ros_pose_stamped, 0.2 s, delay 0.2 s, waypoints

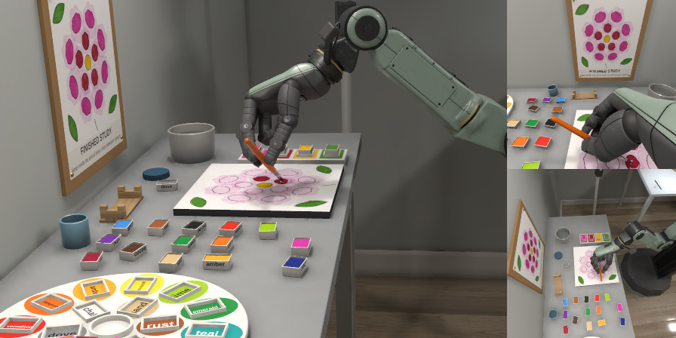R 647 228 87, 10 56 -82, 97 -23 -3, 6, tips 19 43 149, 31 66 150, 8 69 150, -14 52 68. Camera 356 1390 425, 25 -93 -29, -97 -24 -5
pose: {position: {x: 0.6472, y: 0.2279, z: 0.0868}, orientation: {x: -0.750, y: -0.590, z: -0.224, w: 0.199}}
gripper: {position: 0.0056}
thumb: {thumb_x: 0.0192, thumb_y: 0.0426, thumb_z: 0.1492}
index: {index_x: 0.0310, index_y: 0.0656, index_z: 0.1502}
middle: {middle_x: 0.0080, middle_y: 0.0691, middle_z: 0.1498}
ring: {ring_x: -0.0135, ring_y: 0.0516, ring_z: 0.0677}

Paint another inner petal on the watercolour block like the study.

pose: {position: {x: 0.6577, y: 0.2268, z: 0.0865}, orientation: {x: -0.748, y: -0.591, z: -0.226, w: 0.201}}
gripper: {position: 0.0000}
thumb: {thumb_x: 0.0224, thumb_y: 0.0606, thumb_z: 0.1433}
index: {index_x: 0.0282, index_y: 0.0534, index_z: 0.1454}
middle: {middle_x: 0.0076, middle_y: 0.0630, middle_z: 0.1474}
ring: {ring_x: -0.0135, ring_y: 0.0507, ring_z: 0.0676}
